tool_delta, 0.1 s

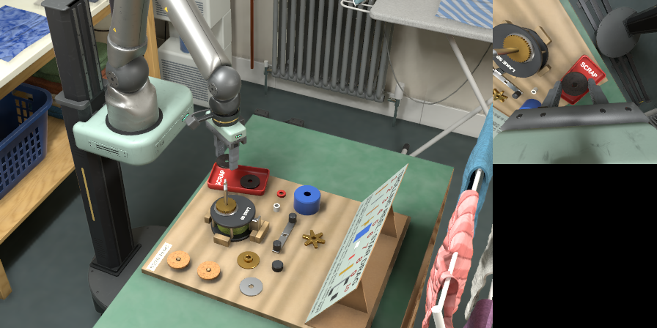R -57 1069 1268, 0 100 0, -56 0 83, 51. Camera 1190, -1 65 76, 100 1 0

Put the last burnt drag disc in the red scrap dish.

R486521536500500500496
